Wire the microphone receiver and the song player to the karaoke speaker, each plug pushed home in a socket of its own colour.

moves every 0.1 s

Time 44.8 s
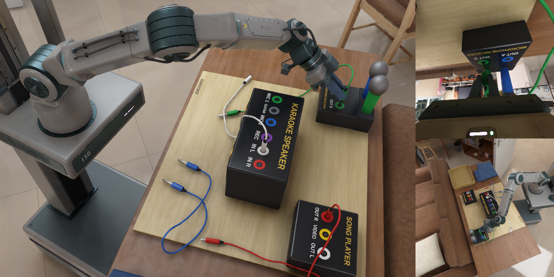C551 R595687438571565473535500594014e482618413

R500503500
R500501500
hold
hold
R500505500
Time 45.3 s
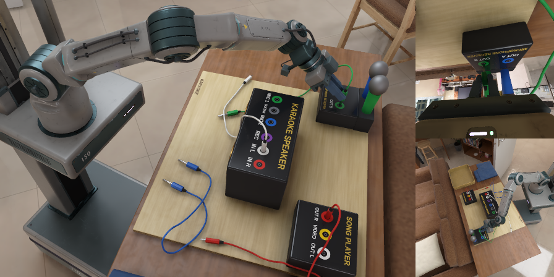C551 R595688438571565473535500594014e482618413

R500511500
R500515500
R500516500
R500516500
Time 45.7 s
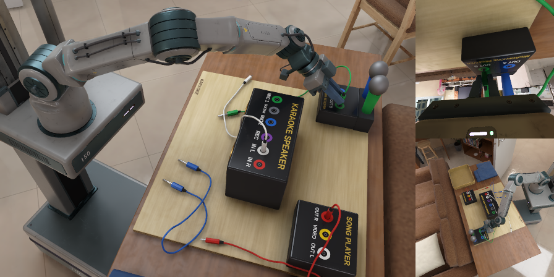C551 R595692438572564473535499594014e483620414

R500518500
R500514500
R500513500
hold
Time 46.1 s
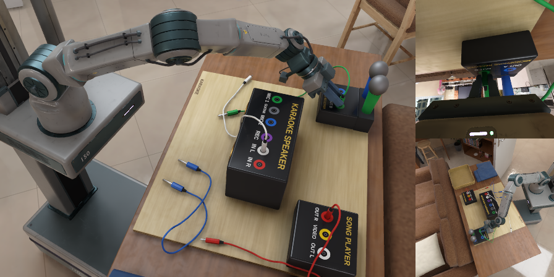C551 R595694438573563473535499594014e483621414

hold
hold
R500508500
R501503500
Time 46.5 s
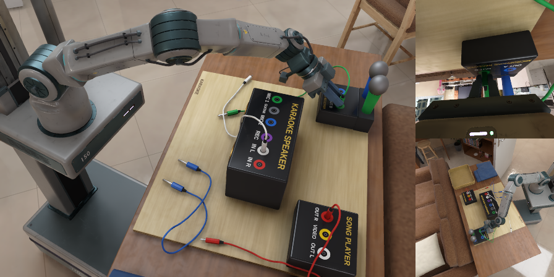C551 R595694438572564473535500594014e483620414

R501501500
R500498500
hold
R500498500
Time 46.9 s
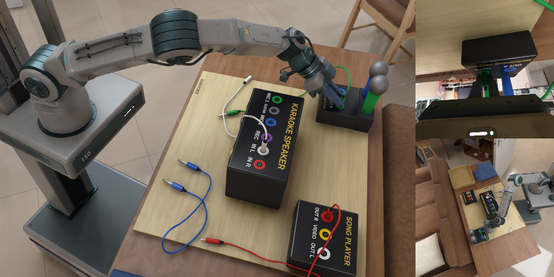C551 R595694438571565473535500594014e483620414

hold
hold
R500500500
R500501500
R500502500
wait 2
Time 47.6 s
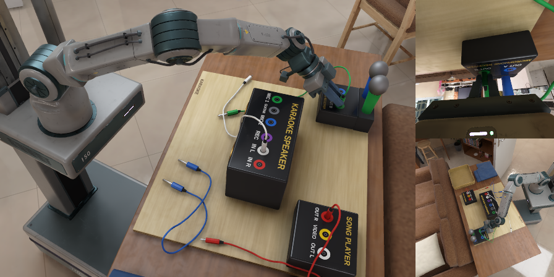C551 R595694438571565473535500594014e483620414

R500503500500500500520
hold
hold
hold
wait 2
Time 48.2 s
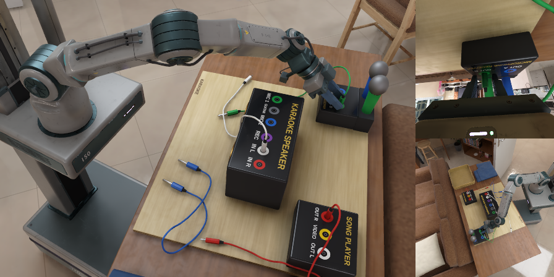C551 R595694438571565473535500594034e483621414

R493490502
R486479504e490483495
R477467504503502501500e483474491
R471462500506505503500e477467489
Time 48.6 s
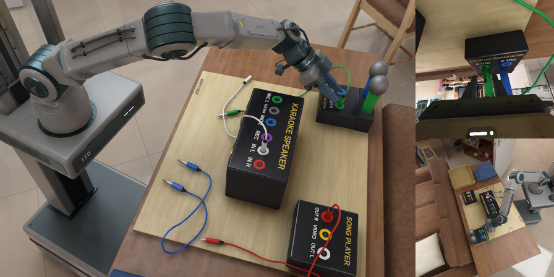C551 R590687440571565474536498593034e479614412

R467459493512510504500e474466485
R465461488518515506500
R464466485521518507500
R463469487522519508500
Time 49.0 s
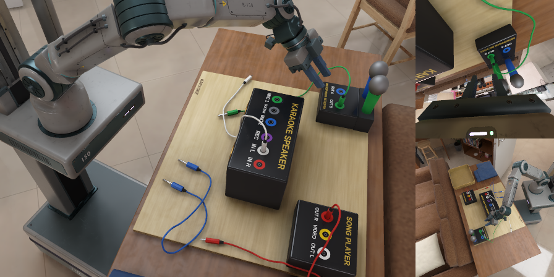C551 R576670436561576477554481582034e468601405

R461472490523519508500
R458475494523519508500e471481479
R455481501523519508500e470483481
R453487509523519508500e470483485
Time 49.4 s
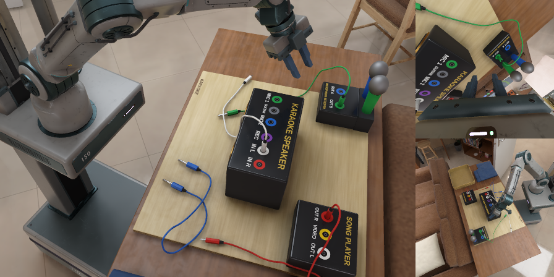C551 R558660433548587489576465555034e455592397

R454497518523519508500e473485489
R456506524523519508500e477489491
R461516529523519508500e484494492
R467523532523519508500e491498493
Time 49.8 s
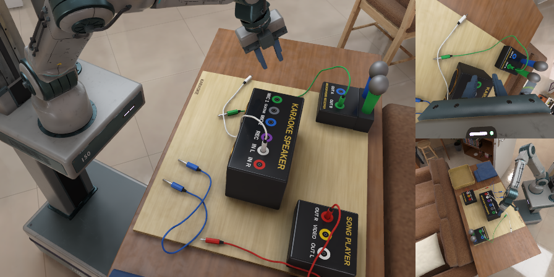C551 R540661443538592507590461520034e445587394

R474529533523519508500e499502494
R480533534523518507500e505506494
R485535533523518507500e510510495
R489536533523518507500e514512496
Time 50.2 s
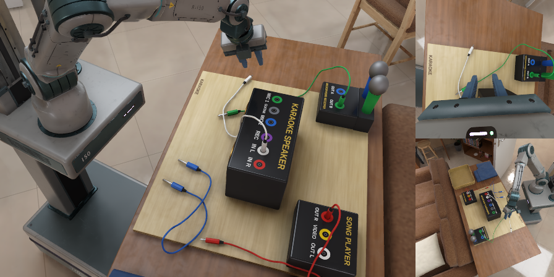C551 R531675457533590528594471483034e446589392

R493537532523518508500
R495538531522518507500e519510508
R497538529519516506500e520507517
R500535526516514505500e522508519
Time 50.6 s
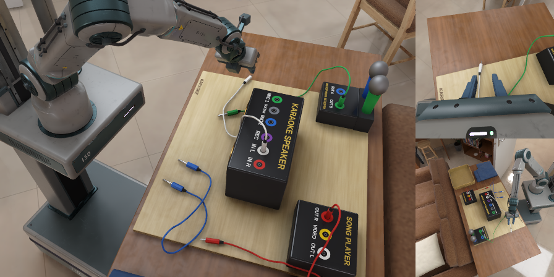C551 R529691471534582547588490453034e454593395

R503531520512510504500e522512514
R503526514507506502500
R503520510
R502514507501500500500
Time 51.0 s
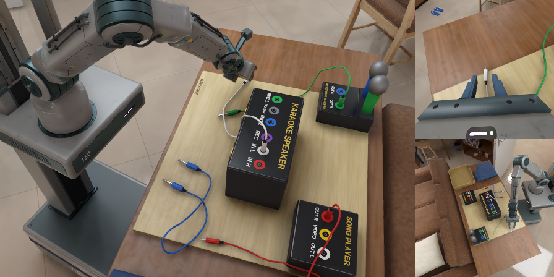C551 R530702477536577553582500443034e463598400

R502508503
hold
hold
hold
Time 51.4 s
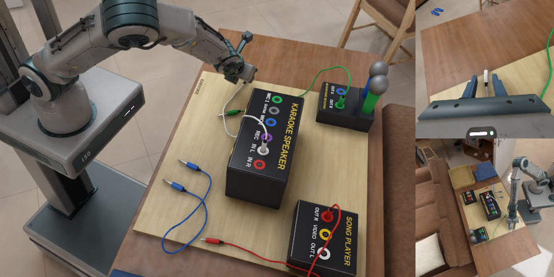C551 R531704478536577553583500444034e464599401

R504505504500503500500
R507511507500504500500
R506511507
R503508502500501500500
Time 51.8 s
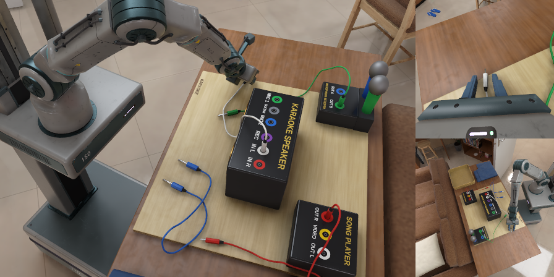C551 R533708480538577552581500441034e467600405

R500504499
hold
hold
hold
R500500500500500500466
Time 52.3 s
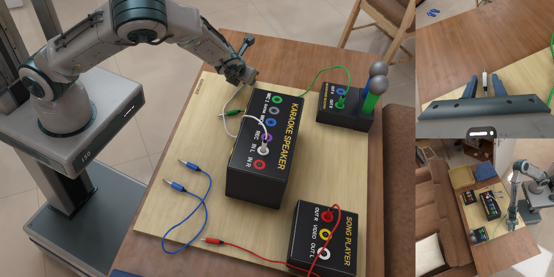C551 R533709480538577552580500440033e468601406

hold
hold
hold
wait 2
R491490499
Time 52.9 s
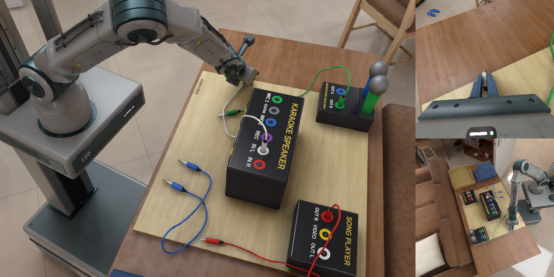C551 R533709480538577552580500440011e468601406

R481478498499499499500
R470465494496497498500
R464459489493495498500
R462455482490492498500
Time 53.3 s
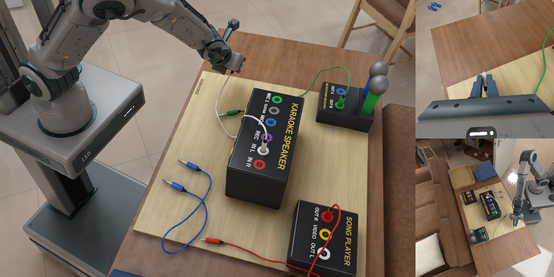C551 R520694477538579548583494445011e454588406

R465453476487489497500
R472452470485487496500
R480453466484486496500
R491454460484486496500e456488485
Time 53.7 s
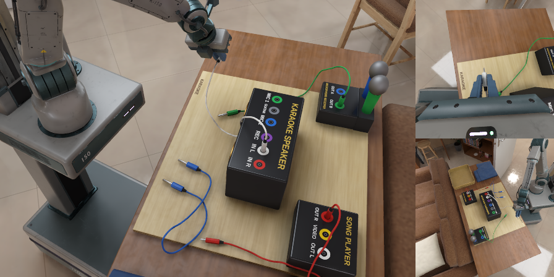C551 R509674464535586536591478464011e429576403

R503455456484486496500e467495484
R515459453483486495500e480500485
R523464452483486495500
R530469451483486495500
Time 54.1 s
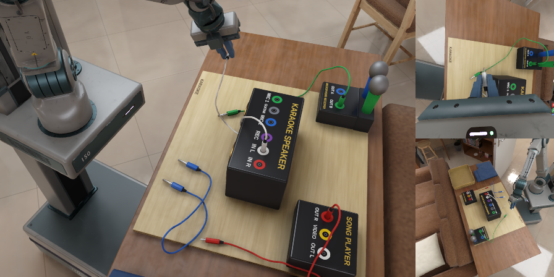C551 R515657445535591522594466490011e420575396

R535474450483486495500e511508488
R539481451483486495500e518511487
R542486450484487495500e522513487
R542491450484487495500e523515488
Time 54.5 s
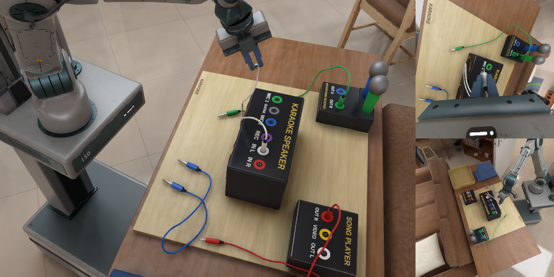C551 R532650423538592507590461517011e426579391

R542494449483487494500e523516488
R540498448483486494500e522517487
R537500446483486494500e519517486
R532502443483487495500e514516485
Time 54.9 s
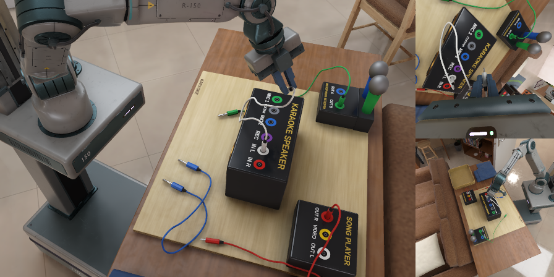C551 R547649401545589494581462544011e435587385

R528503441483487495500e509516484
R522504439483486494500e504515482
R517506437483486494500e498515480
R511509437484487494500e495514478
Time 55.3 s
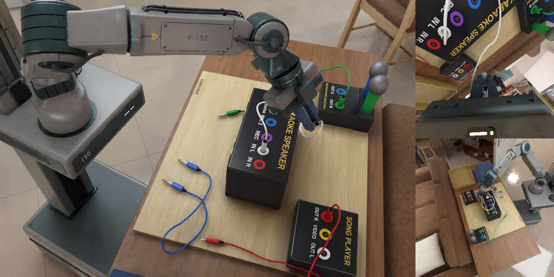C551 R556652375554583482567471568011e438593377

R508514438484487495500e492515477
R504518439483486495500e490516477
R500522441483486495500e488517477
R497527444484487495500e487518477
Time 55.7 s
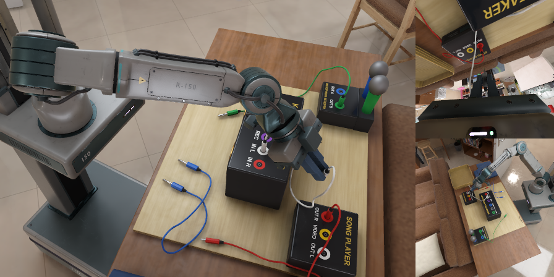C551 R557660350563573475550485585011e434600367

R496533449486488495500e489520477
R495539457488490496500e492520480
R495541466490492497500e496519484
R496537478493495498500e500515489
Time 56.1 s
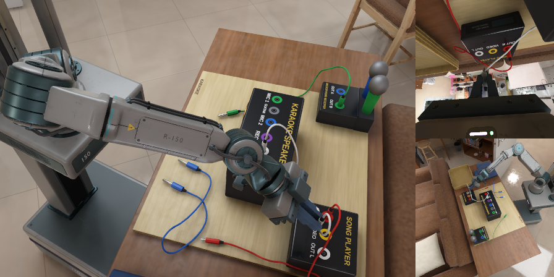C551 R555676333571565473537498593011e430609359

R498532488496497499500
R499525495
R500518498499499499500
R500510499
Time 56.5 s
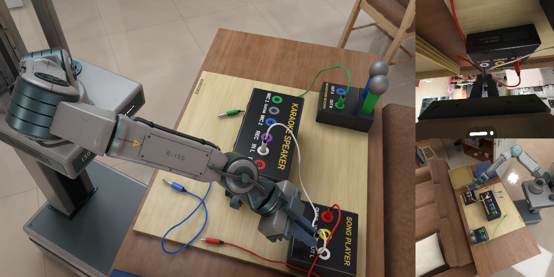C551 R555686330572564473535500594011e432613356

R499504500500500500500
hold
R500499500
hold
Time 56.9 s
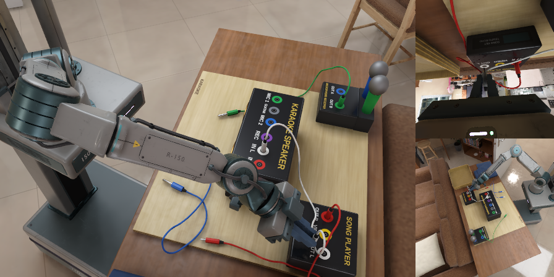C551 R554686330572564473535500594011e432614356

hold
hold
hold
hold
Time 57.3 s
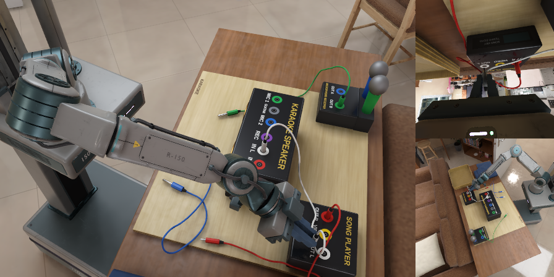C551 R554686330572564473535500594011e432614356

R496496505
R492492511
R492488520
R494488527
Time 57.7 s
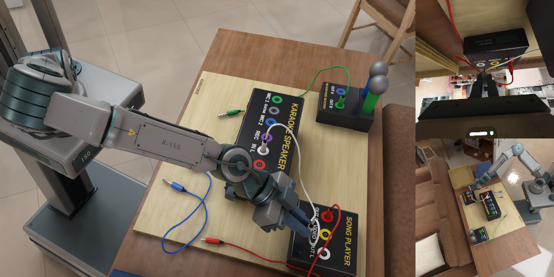C551 R552683336572564473535500594011e430610358

R497490526
R499493520
R500497511
hold
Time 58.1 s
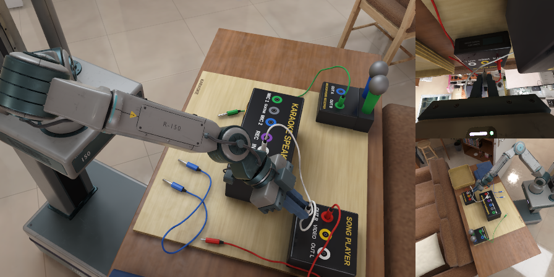C551 R551680343572564473535500594011e429606360

hold
hold
R508500497
R516501494
R517503489e513513497
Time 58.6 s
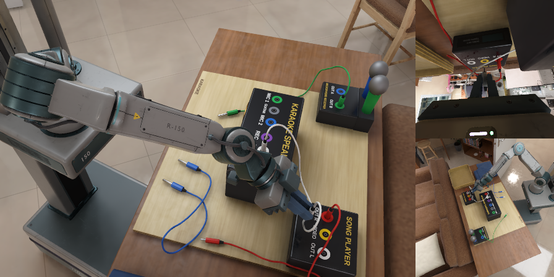C551 R555680342572564473535500594011e432607361

R513505483e509515494
R505508478
R499511476
R496511479
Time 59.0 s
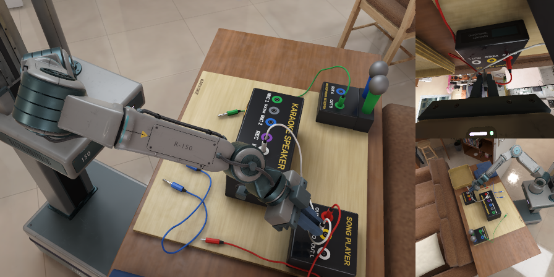C551 R558684334572564473535500594011e434613358

R496509484
R497505492
hold
R500500500
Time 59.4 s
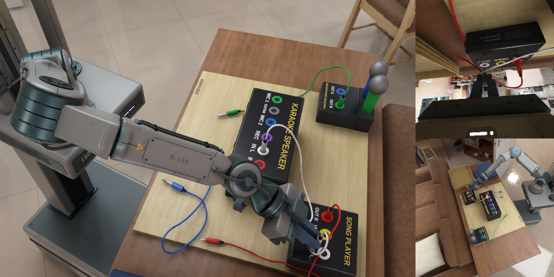C551 R556686330572564473535500594011e433615356

hold
R501501500
R502505500
R505509499
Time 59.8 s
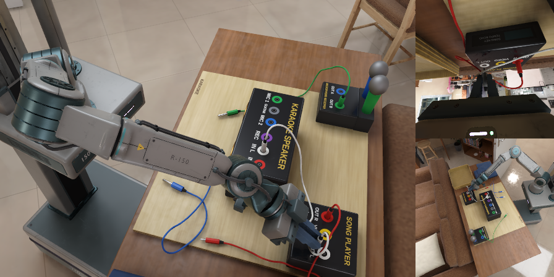C551 R557687330572564473535500594011e434616356

R511507497
R514503495
R511501496
R505501498
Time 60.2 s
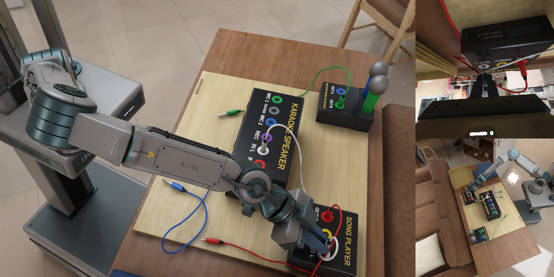C551 R562690328572564473535500594011e438619356

R501502499
R500504499
R500506500
R500506500
